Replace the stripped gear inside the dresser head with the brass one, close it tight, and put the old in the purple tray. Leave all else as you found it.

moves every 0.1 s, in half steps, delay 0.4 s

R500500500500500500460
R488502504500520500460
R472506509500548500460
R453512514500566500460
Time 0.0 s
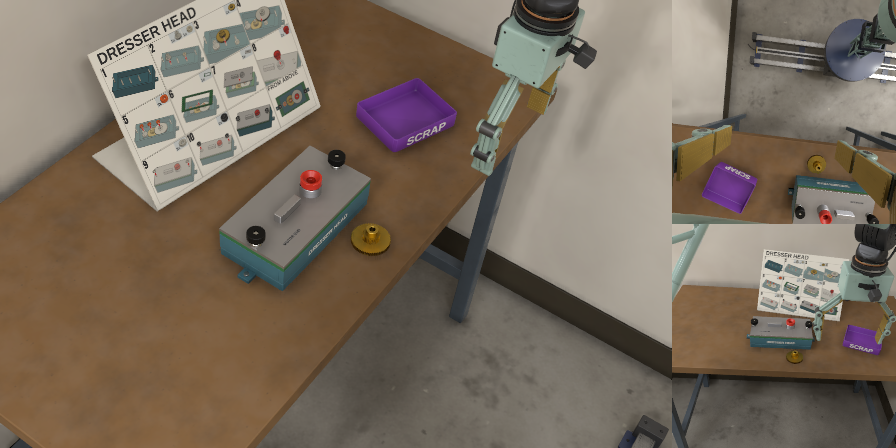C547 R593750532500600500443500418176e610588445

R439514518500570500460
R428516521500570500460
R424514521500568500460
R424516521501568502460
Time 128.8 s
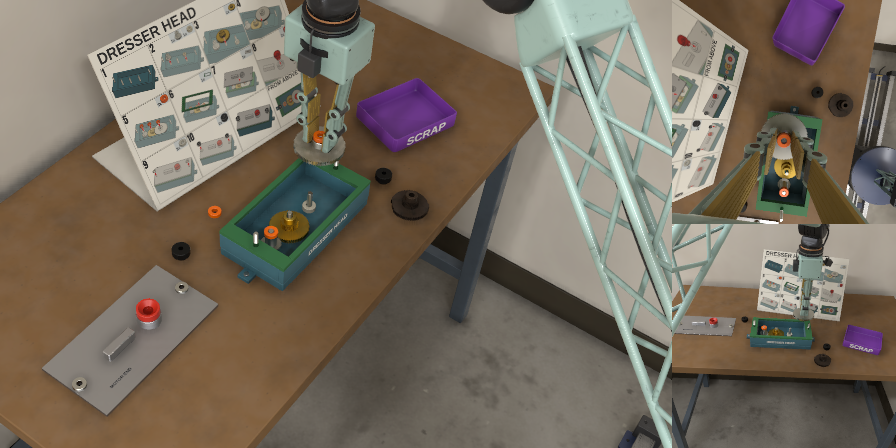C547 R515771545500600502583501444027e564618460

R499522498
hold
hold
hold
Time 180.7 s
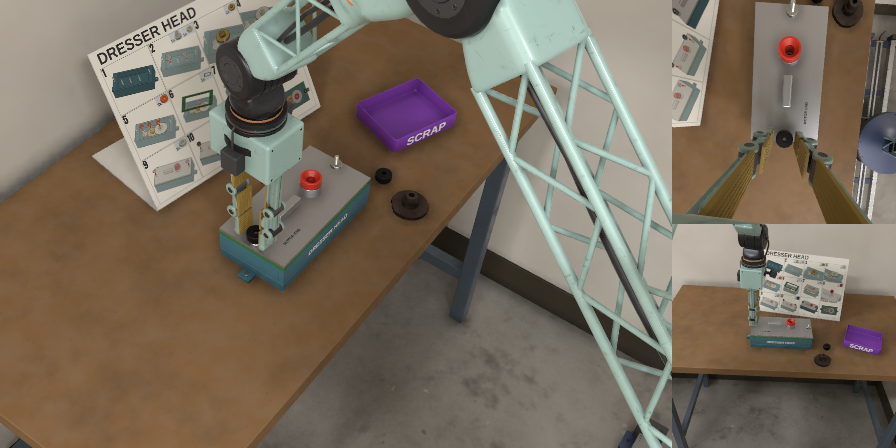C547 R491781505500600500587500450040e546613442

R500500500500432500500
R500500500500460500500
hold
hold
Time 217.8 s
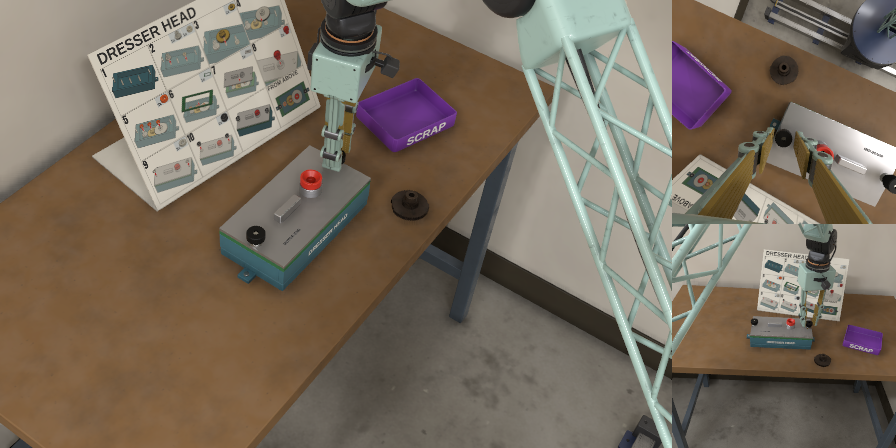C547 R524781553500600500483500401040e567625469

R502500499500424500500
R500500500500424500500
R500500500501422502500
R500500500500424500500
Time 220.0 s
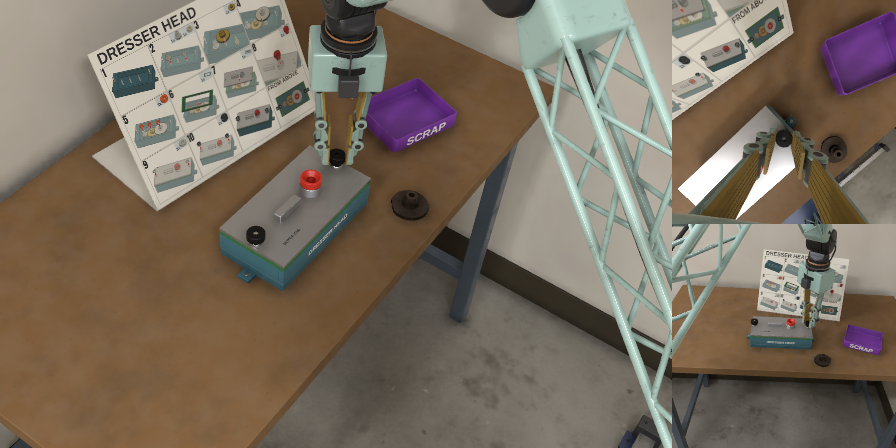C547 R524781553500600500600500509029e567625469

R500500500500576500500
R500500500500578500500
R500500500500578500500
R500500500500576500500
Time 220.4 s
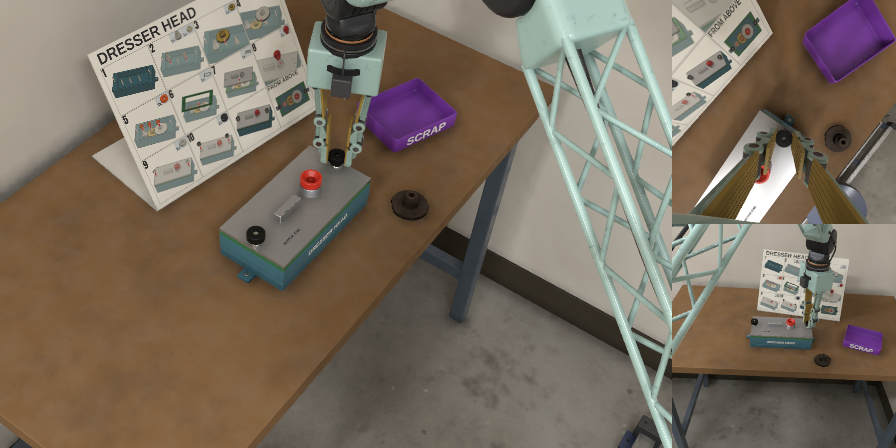C547 R524781553500600500596500472029e567625469

R500500500500576500500
R500500500500578500500
R500500500500578500500
R500500500500576500500
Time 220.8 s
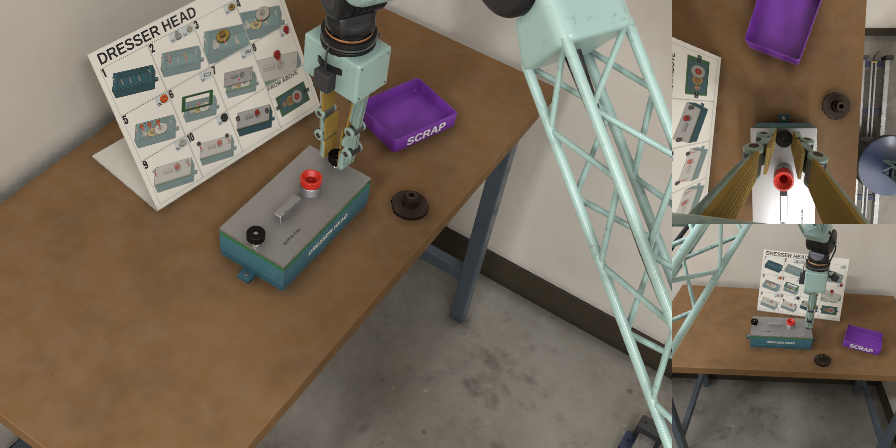C547 R524781553500600500563500423029e567625469

R500500500500576500500
R500500500500578500500
R500500500500578500500
R500500500500576500500
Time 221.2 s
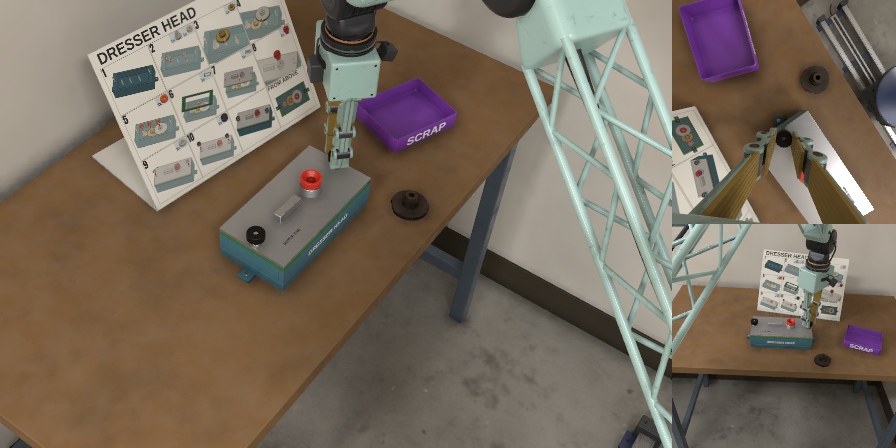C547 R524781553500600500508500400028e567625469

R500500500500576500500
R500500500500578500500
R500500500500578500500
R500500500500576500500
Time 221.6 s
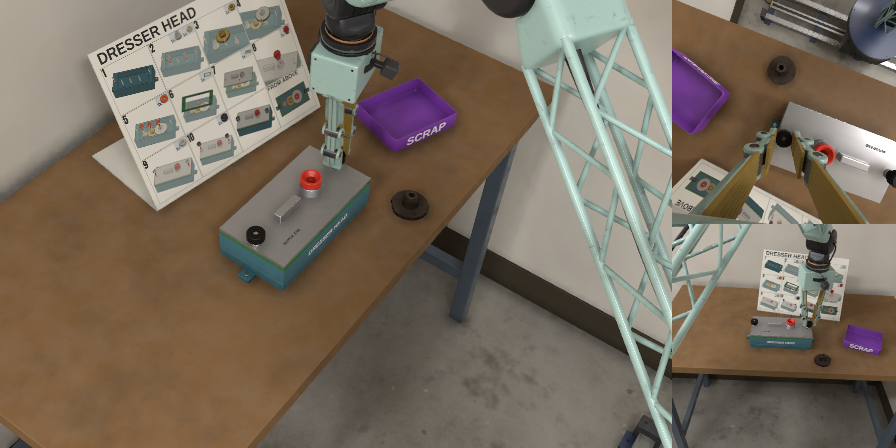C547 R524781553500600500450500413028e567626469

R499500498500576500500
R499500498500578500500
R500500500500578500500
R500500500500576500500
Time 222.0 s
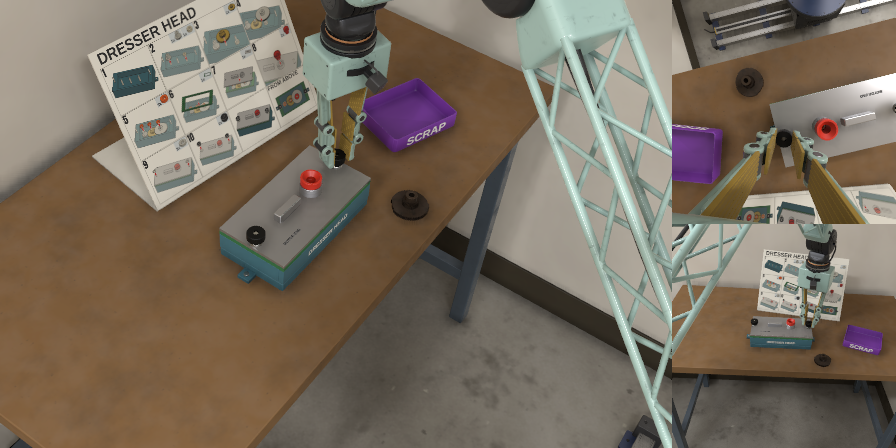C547 R524781553500600500410500457028e567626469

R499500498500576500500
R499500498500578500500
R499500498500578500500
R499500498500576500500
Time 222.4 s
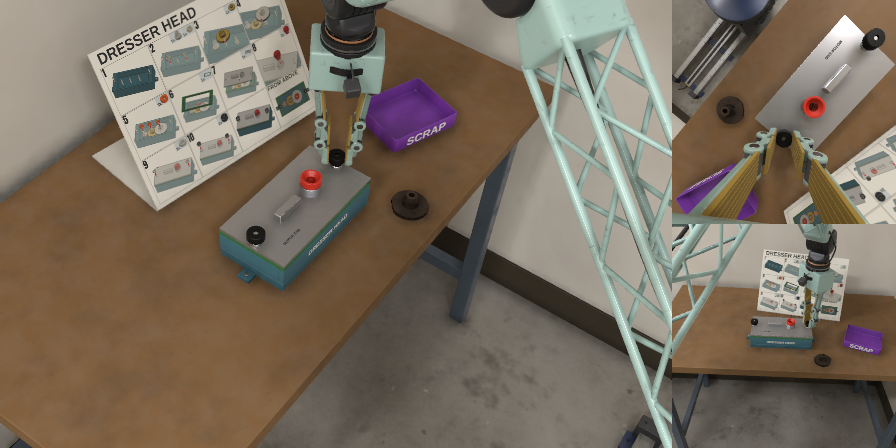C547 R524781553500600500401500516028e567626469

R499500498500578500500
R499500498500578500500
R499500498500576500500
R499500498500576500500
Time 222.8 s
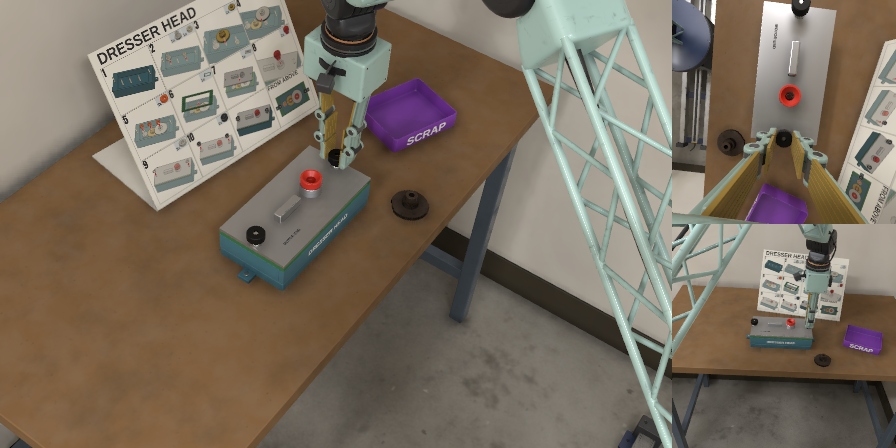C547 R524781553500600500428500569028e567626469

R499500498500578500500
R499500498500578500500
R499500498500576500500
R499500498500576500500
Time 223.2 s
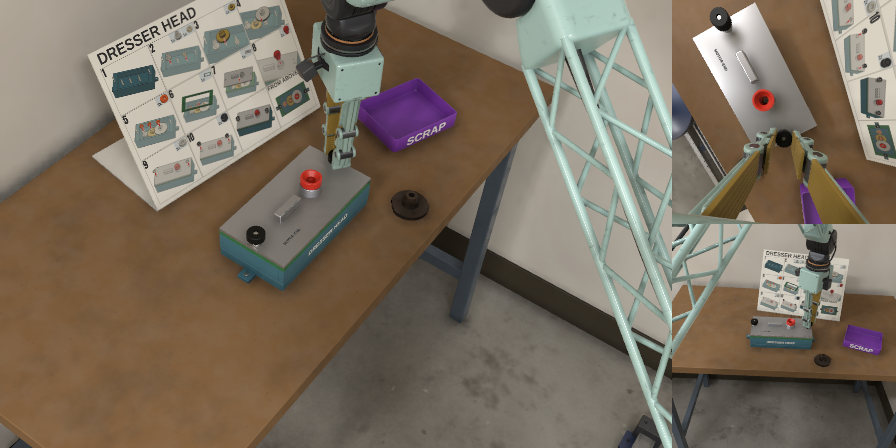C547 R524781553500600500480500598028e567626469

R499500498500576500511
R499500498500550500500
R500500500500518500500
hold
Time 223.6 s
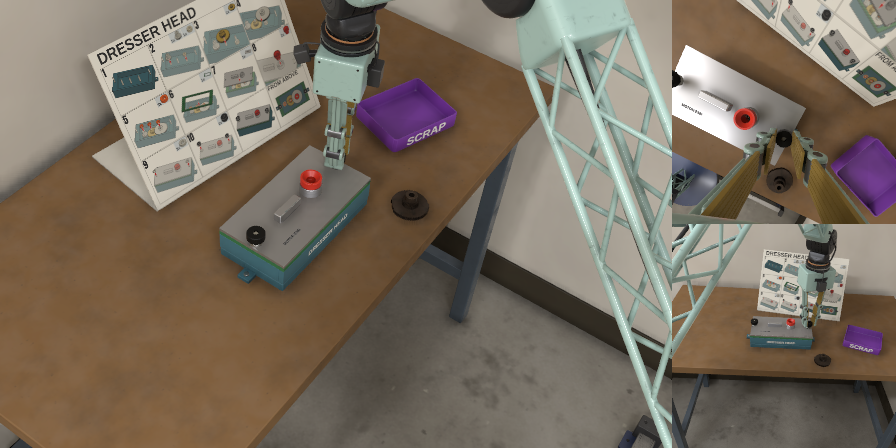C547 R524781553500600500539500592028e567626469

R500500500
hold
R500500500500496500500
R500500500500472500500
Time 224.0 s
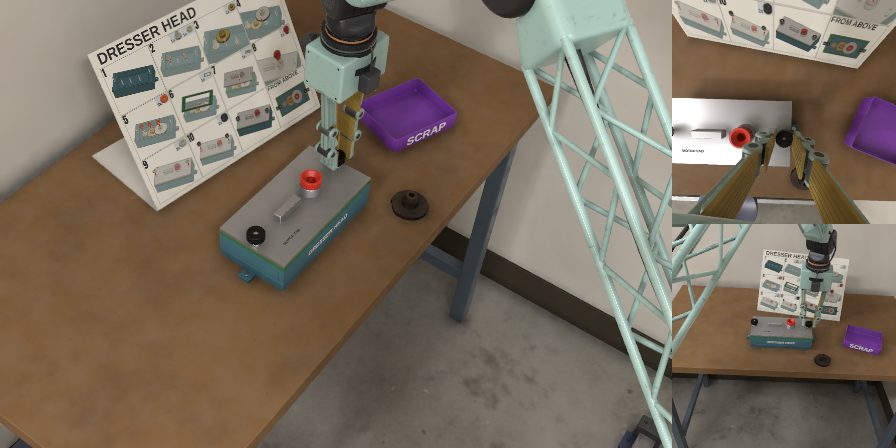C547 R524781553500600500565500576040e567626469

R500500500500442500500
R500500500500426500500
R500500500500422500500
R500500500500422500500
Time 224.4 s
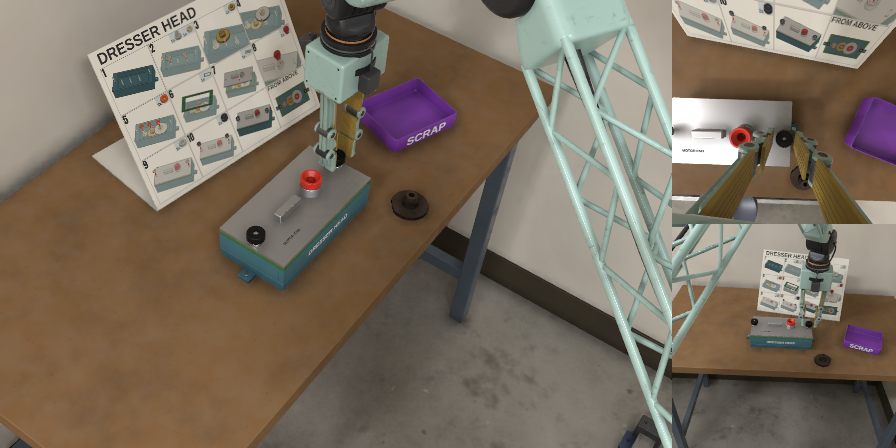C547 R524781553500600500562500579040e567626469

R500500500500422500500
R500500500500424500500
R500500500500424500500
R500500500500422500500
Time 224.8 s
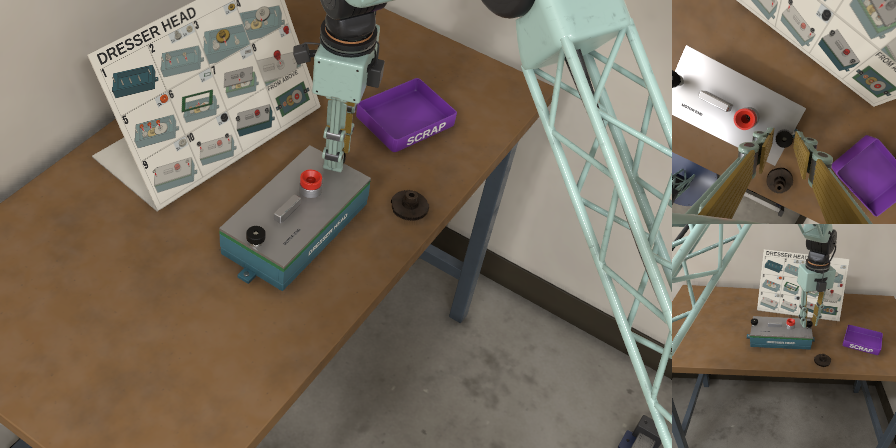C547 R524781553500600500510500600040e567626469

R500500500500422500500
R500500500500424500500
R500500500500424500500
R500500500500422500500
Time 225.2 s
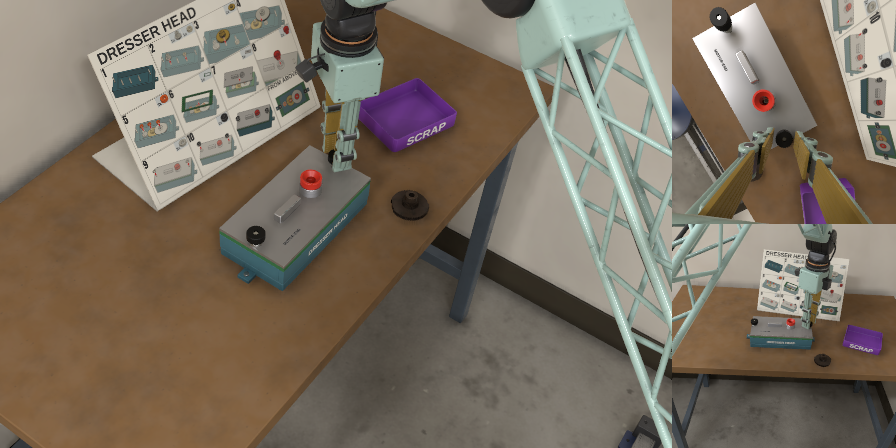C547 R524781553500600500451500587040e567626469

R500500500500424500500
R500500500500424500500
R500500500500422500500
R500500500500422500500
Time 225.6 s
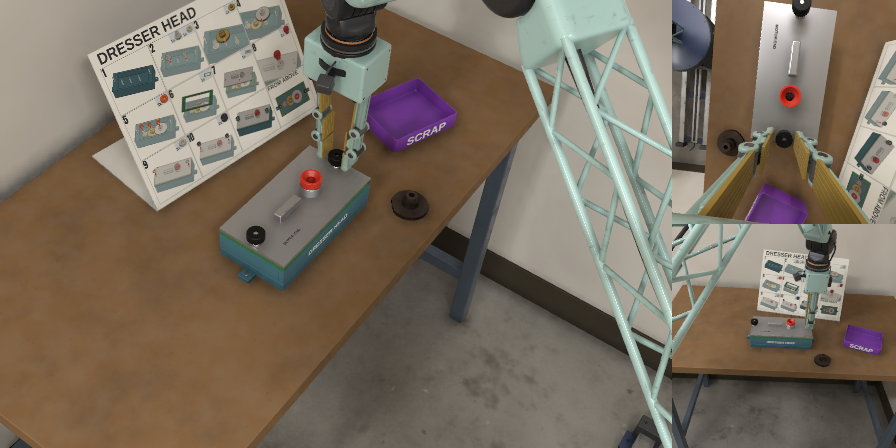C547 R524781553500600500410500544040e567625469

R500500500500424500500
R500500500500424500500
R500500500500424500500
R500500500500424500500
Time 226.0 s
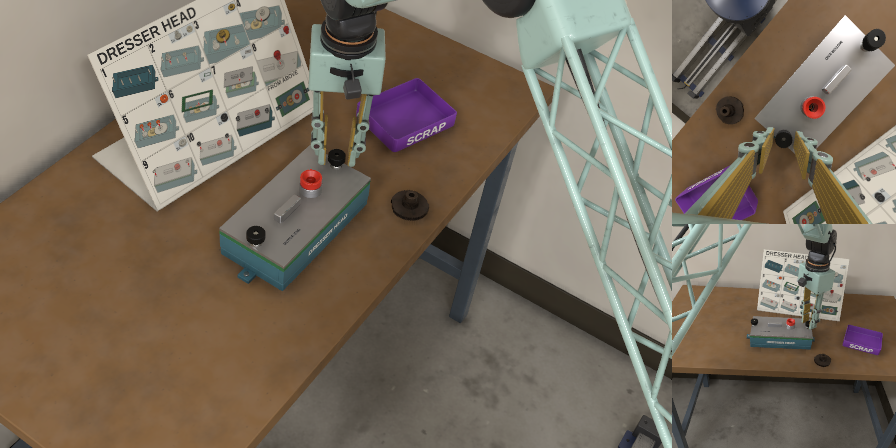C547 R524781553500600500401500485040e567625469

R500500500500422500500
R500500500500422500500
R500500500500424500500
R500500500502424499500
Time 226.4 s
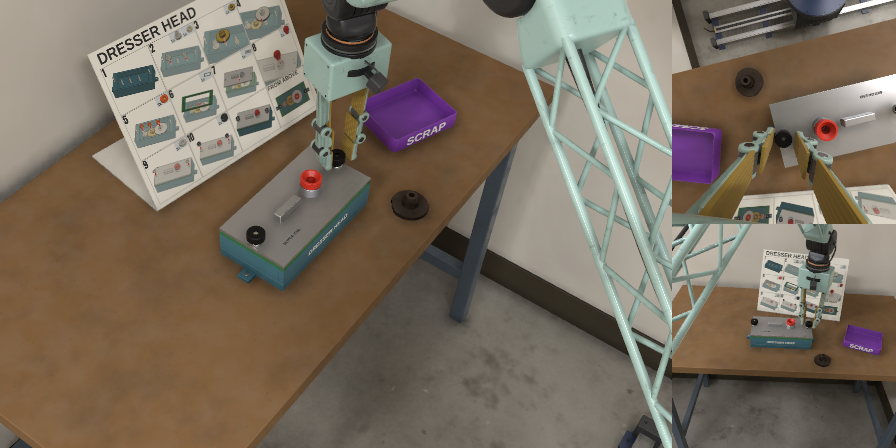C547 R524781553500600500427500432040e567625469

R500500500502424499500
R500500500500424500500
R500500500500422500500
R500500500500422500500
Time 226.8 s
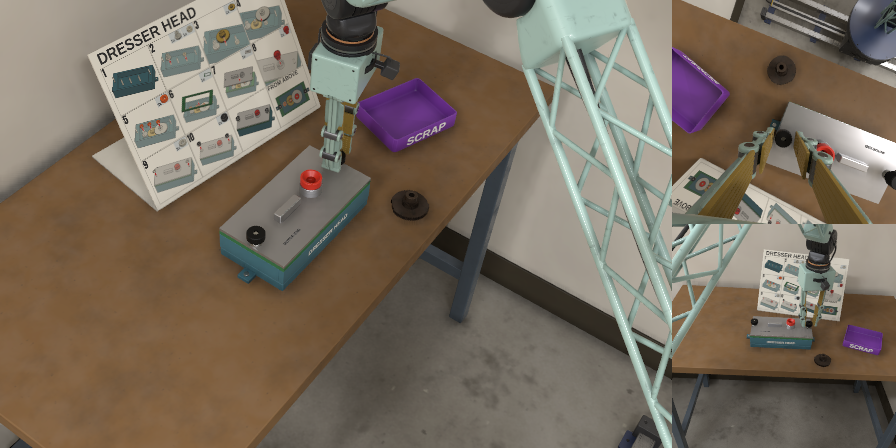C547 R524781553500600500478500402040e567625469

R500500500500424500500
R500500500500424500500
R500500500500424500500
R500500500500424500500
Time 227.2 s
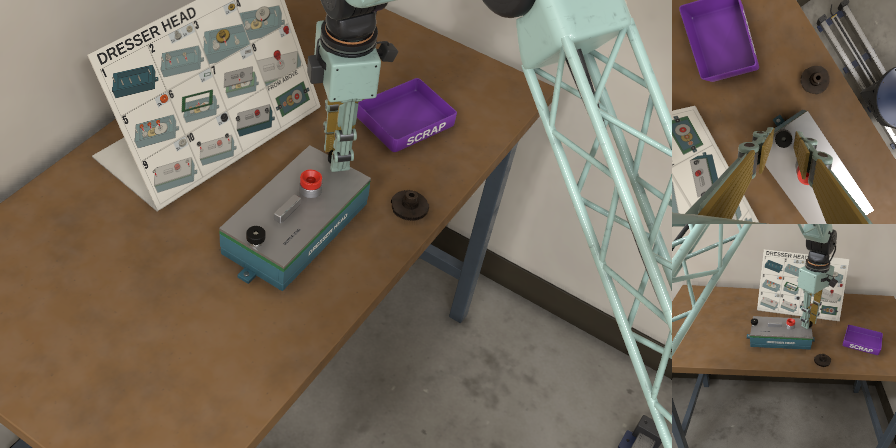C547 R524781553500600500538500408040e567625469

R500500500500422500500
R500500500500422500500
R500500500500424500500
R500500500500438500500
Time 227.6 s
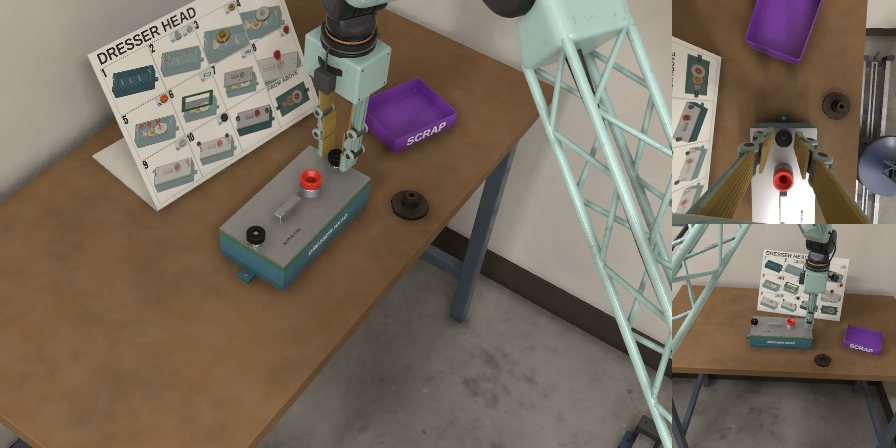C547 R524781553500600500584500445040e567625469

R500500500500470500500
hold
hold
hold
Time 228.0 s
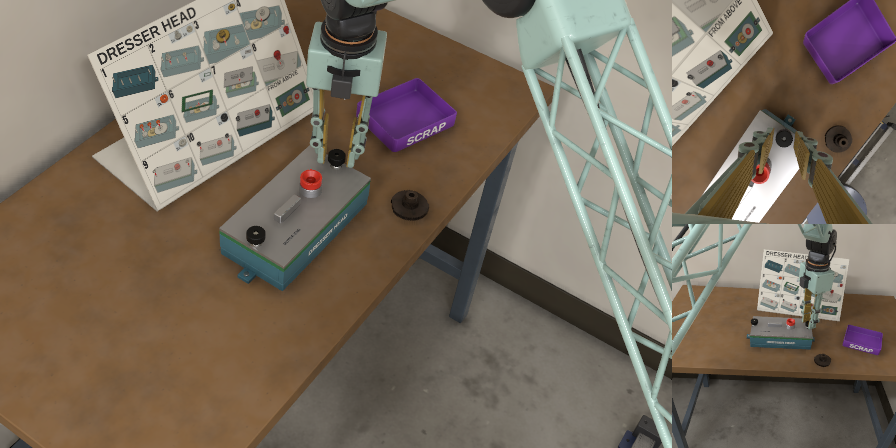C547 R524781553500600500600500501040e567625469

R500500500500500500478
hold
hold
hold
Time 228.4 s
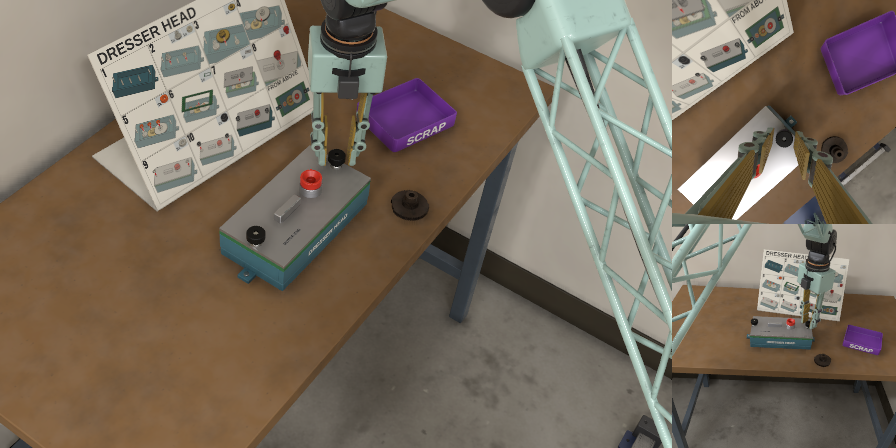C547 R524781553500600500600500508040e567625469

hold
hold
R498500501500516500500
R498500501500548500500
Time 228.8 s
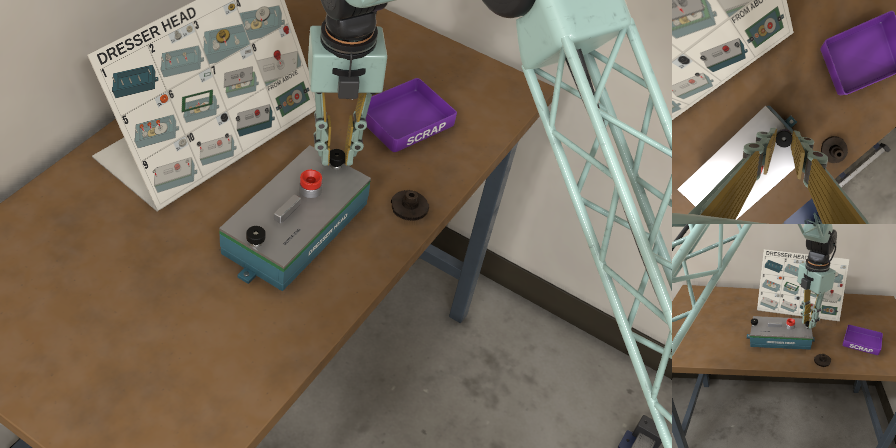C547 R524781553500600500600500509028e567626469

R498500501500570500500
R500500500500576500500
R500500500500578500500
R500500500500578500500
R500500500500578500500
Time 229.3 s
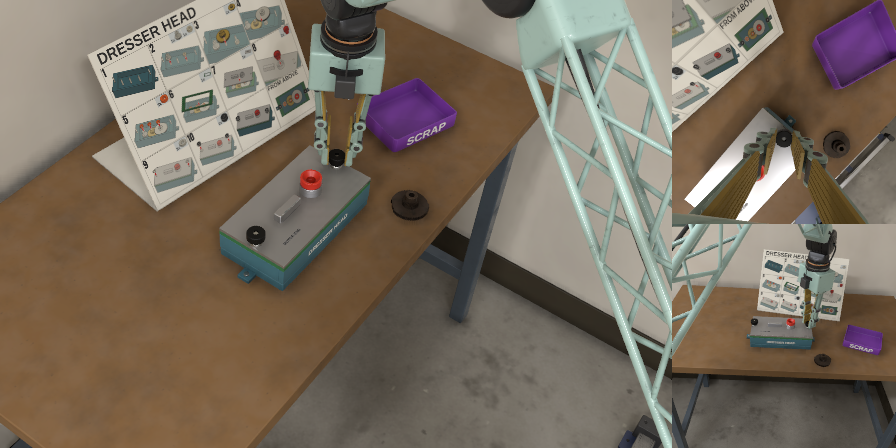C547 R524781553500600500599500484028e567626469

R500500500500578500500
R500500500500576500500
R500500500500576500500
R500500500500578500500
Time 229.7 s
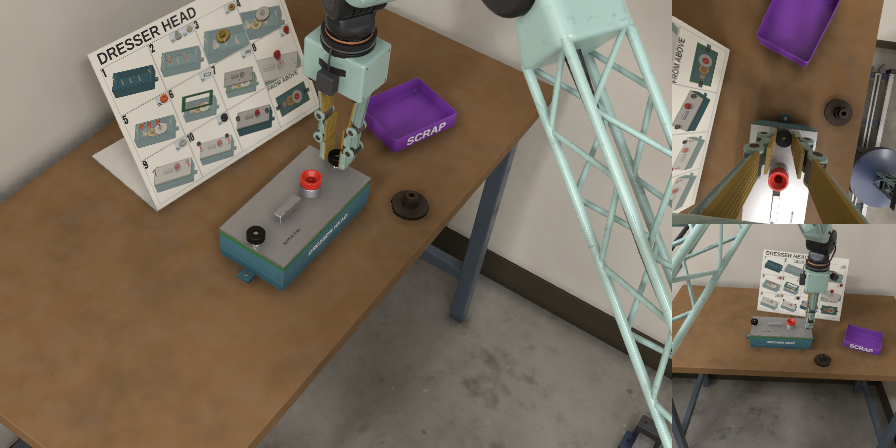C547 R524781553500600500572500431028e567626469

R500500500500578500500
R500500500500578500500
R500500500500576500500
R500500500500576500500
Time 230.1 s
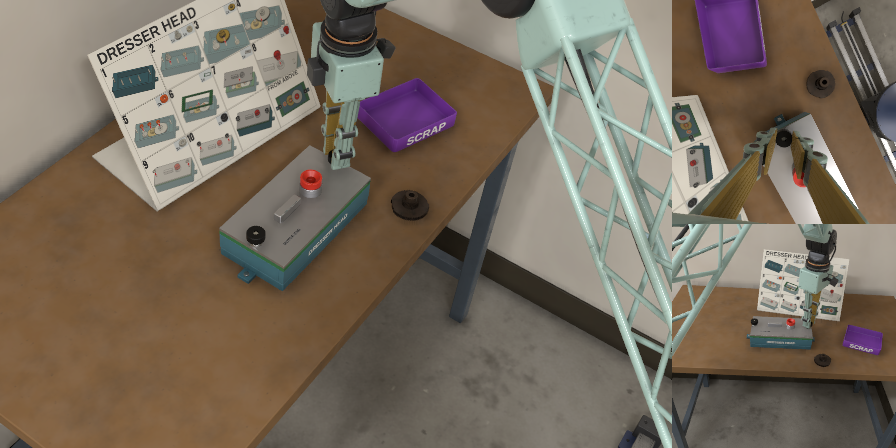C547 R524781553500600500520500402028e567626469

R500500500500578500500
R500500500500576500500
R500500500500576500500
R499500498500578500500
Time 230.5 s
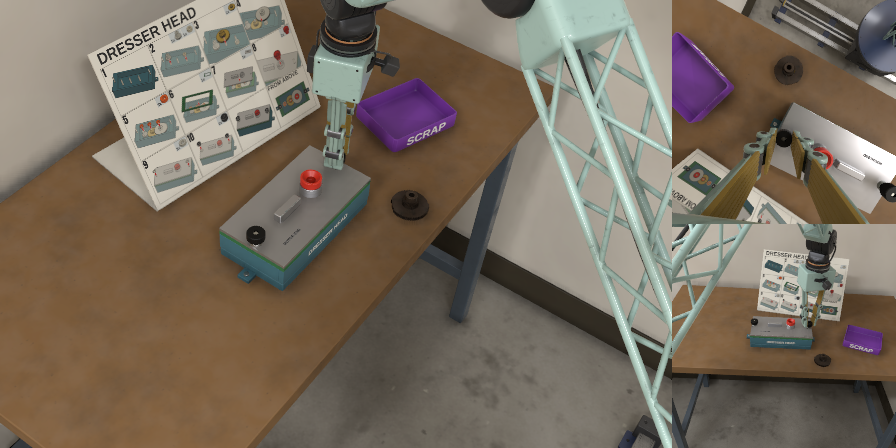C547 R524781553500600500461500408028e567626469

R499500498500578500500
R499500498500576500500
R499500498500576500500
R499500498500578500500
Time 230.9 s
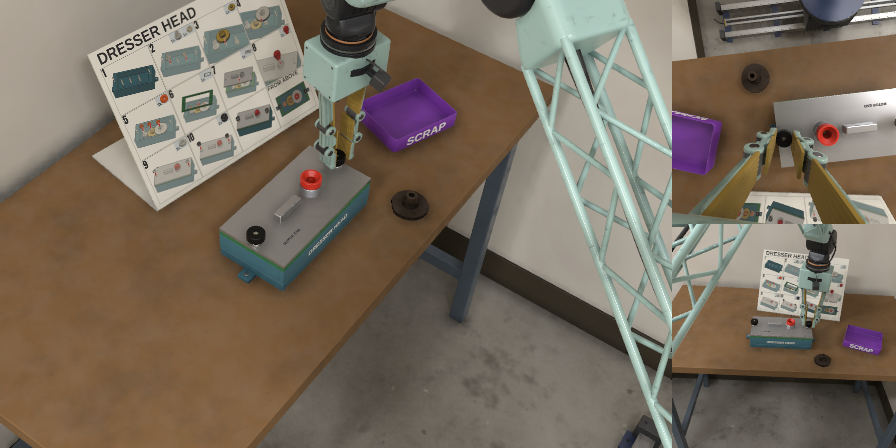C547 R524781553500600500416500446028e567626469

R499500498500578500500
R499500498500576500500
R499500498500576500500
R499500498500578500500
